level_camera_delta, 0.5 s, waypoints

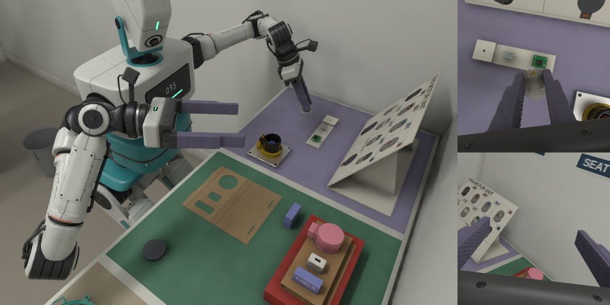R 14 364 482, 100 7 5, 6 -19 -98, 128. L 271 589 887, 46 88 -12, -26 0 -97, 28. Base. Camera 1531, 0 68 74, 100 -1 0

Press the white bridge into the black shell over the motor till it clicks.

R500500500 L395514415501535501492 B500500500
